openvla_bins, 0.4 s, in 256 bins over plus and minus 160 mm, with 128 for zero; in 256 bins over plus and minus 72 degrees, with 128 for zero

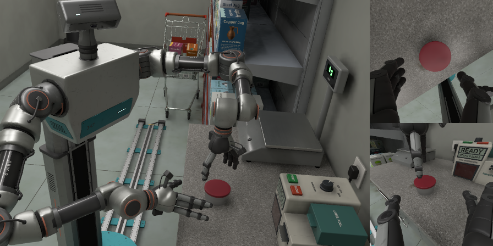R 19 230 1140, 79 2 62, 57 37 -74, 126, tips 0 -76 145, 23 103 129, 0 74 147, -23 103 129. L 117 162 1236, -5 87 48, -74 29 -61, 110, tips 0 65 145, 23 -63 147, 0 -63 147, -23 -63 147. Base. Camera 855, 5 -87 -49

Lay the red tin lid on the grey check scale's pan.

127 123 145 130 123 130 255 128 128 128 128 128 128 128 128 128 128 128 128 128 128 128 128 128 128 225 128 128 128 128 128 128 128 128 128 128 128 128 128 128 128
